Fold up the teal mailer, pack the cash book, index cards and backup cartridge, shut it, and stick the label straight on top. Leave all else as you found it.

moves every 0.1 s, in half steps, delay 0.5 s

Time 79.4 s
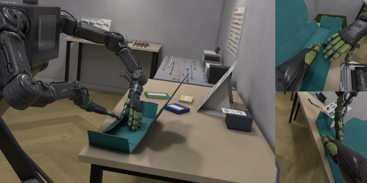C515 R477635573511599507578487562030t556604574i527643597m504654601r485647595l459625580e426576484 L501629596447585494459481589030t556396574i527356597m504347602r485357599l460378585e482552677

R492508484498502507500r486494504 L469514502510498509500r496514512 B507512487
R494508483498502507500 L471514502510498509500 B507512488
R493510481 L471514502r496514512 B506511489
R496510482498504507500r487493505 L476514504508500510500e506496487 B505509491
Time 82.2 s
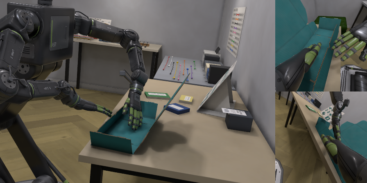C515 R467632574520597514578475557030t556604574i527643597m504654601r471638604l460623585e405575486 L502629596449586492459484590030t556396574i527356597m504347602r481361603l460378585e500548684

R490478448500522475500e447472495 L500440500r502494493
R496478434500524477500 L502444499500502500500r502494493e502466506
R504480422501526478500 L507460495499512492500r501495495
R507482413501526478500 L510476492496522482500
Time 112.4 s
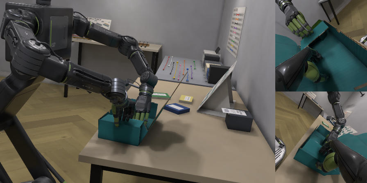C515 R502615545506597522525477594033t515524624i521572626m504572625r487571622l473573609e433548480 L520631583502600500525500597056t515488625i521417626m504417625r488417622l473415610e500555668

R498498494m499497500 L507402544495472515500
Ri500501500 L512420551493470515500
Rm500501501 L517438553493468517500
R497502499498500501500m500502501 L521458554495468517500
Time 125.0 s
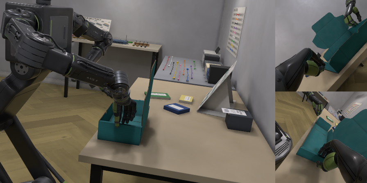C515 R502614540502600507525492597024t515527625i522567626m504566624r488567621l472569609e436543480 L488615637561576477434565538000t515459624i521449626m505451625r487449622l472447609e463556720

R504478522494496502500t500484500i499516500m499522503r500513501l500517500 L463522468497490499500
R511464543494492500500m500521501r500513500 L444532454497486497500
R516470556492488501500m500507499r500508500 L438536452498482494500e482618432
R514488565492488501500m500499499 L451528464499486496500e466590452
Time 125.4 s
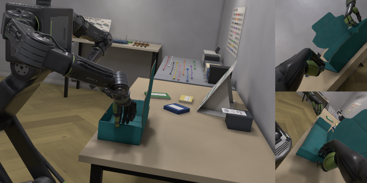C515 R502614540503600507525492597024t515527625i522567626m504565623r488567621l472569609e436542480 L488615637561576477434565538000t515459624i521449626m505451625r487449622l472447609e463557721

R516502571491488499500m500496499 L474512486e478538480
R514532563493490498500 L493500498500498500500
R511568549
R505588532e527546535
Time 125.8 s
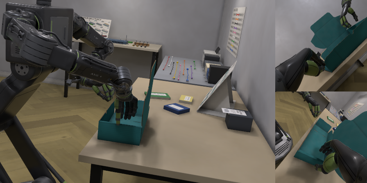C515 R503610544502600505522495597054t515514625i521581626m504584627r488579622l472584609e439540482 L481619631563575480432566534000t515459624i521449626m505451625r487449622l472447609e465570712

R501580521
R498566511
R497556503
R498536501
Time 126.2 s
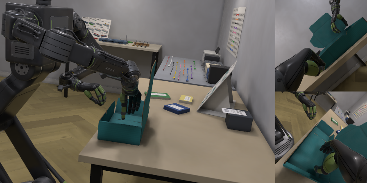C515 R507612559502600499513501599057t515511625i521583626m504583625r488583622l472585609e451540491 L475623627565574484432567529000t515459624i521449626m505451625r487449622l472447609e461582706

R497520497i500501500
hold
hold
Ri500503500
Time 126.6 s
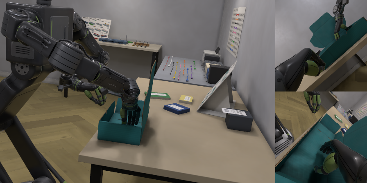C515 R508630564501600499513501599057t515511625i521583626m504583625r488583622l472585609e455549497 L475623627565574484431567529000t515459624i521449626m505451625r487449622l472447609e461582706

Rt500501500
Ri499504500m500501501 L503500497
L506500498
Rt500501500
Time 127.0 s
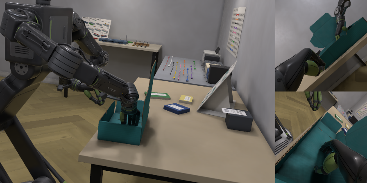C515 R508632565502600500513500599056t515510625i521581625m504582625r488583622l472585609e455552498 L475623627565574484432567529000t515459624i521449626m505451625r487449622l472447609e461581706

Ri499504501m500501501
Rt499502500i499504501
hold
Ri499505500 L511512490498496494500
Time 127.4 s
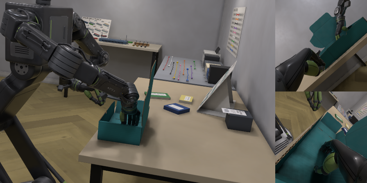C515 R508632565502600499513500599056t515510624i521581625m504582625r488583622l472585609e455552498 L475623627565574484432567529000t515459624i521449626m505451625r487449622l472447609e461582706

L534536475495492485500e493536468
L552538473495498487500e495524479
Ri500505500m500501501 L562520483500512500500
Rm500501501 L559502492504526511500
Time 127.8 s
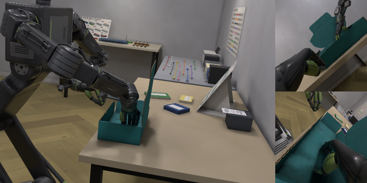C515 R508632565502600500513500599057t515510624i521581625m504582625r488583622l472585609e455552498 L476623627565574484432567529000t515459624i521449626m505451625r487449622l472447609e461581706

L549494495506530517500
L539494497509530520500
Rt499502500 L534494494511530524500
L533492491513528525500
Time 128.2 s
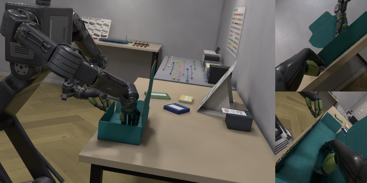C515 R508632565502600500513500599057t515511624i521582625m504583625r488583622l472585609e455552498 L484629622571568482436573526000t515459624i521449626m505451625r487449622l472447609e460586702

L531490487515526524500
Ri500505501 L531490485515524524500
L528492484518522526500e535450496
L525492481519522525500e540452488
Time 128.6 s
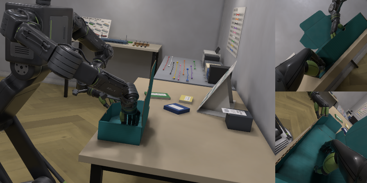C515 R508632565503600500513500599057t515511624i521582625m504583625r488583622l472585609e455552498 L493629621556578473435562544000t515459624i521449626m505451624r487449622l472447609e466573709

Ri500506500 L524490477521522524500
L520492474523522524500
L517494471523522522500
L511494466523524522500
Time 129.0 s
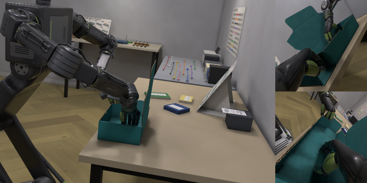C515 R508632565503600500513500599057t515511624i521582625m504583625r488583622l472585609e455552498 L499628618535590474435544562000t515459624i521449626m505451625r487449622l472447609e471561713

L508496463522526520500
L503498461521526518500e560438417
Rt498502500 L496498459521528516500e550446419
Ri500506500m499501501e501506504 L487498458517530517500e540452416
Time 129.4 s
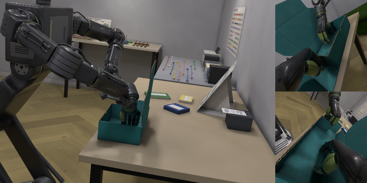C515 R508632565502600500513499599057t515511624i521582626m504583625r488583622l472585609e455552498 L503626614515598484441521578000t515459624i521449626m505451625r487449622l472447609e481550708

L478500461511530519500e532454417
L475498466506528517500e524452424
L474500473501524515500e516464431
L476500479498520513500e510470444
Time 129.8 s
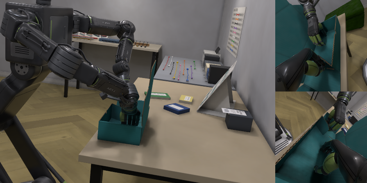C515 R508632565502600500513500599057t515511624i521582626m504583625r488583622l472585609e455552498 L504626606499600499456501590000t515459624i521449626m505451625r487449622l472447609e494537694

L479500484500516511500e506488468
L490498491499510504500e502500489
L495500498499504503500e501502496
hold
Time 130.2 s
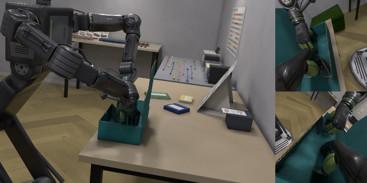C515 R508632564502600500513500599057t515511624i521583625m504583625r488583622l472585609e455552498 L499626599487599508478490597000t515459624i521449626m505451625r487449622l472447609e502527676

hold
Ri500504500
L505494502501498497500e499498504
L527476510501496491500e495488521
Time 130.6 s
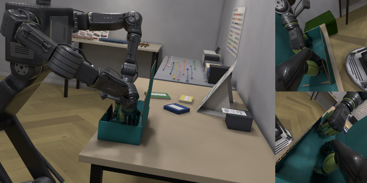C515 R508632565502600500513500599057t515511624i521584625m504583625r488583622l472585609e455552498 L496626596482598508488489599000t515459624i521449626m505451625r487449622l472447609e503524668

L543454514501494485500e489482542
Rm498501502 L536424517500490481500e480482569
Ri500503500 L528410526497488480500e469492594
L533430552490488484500e456516615
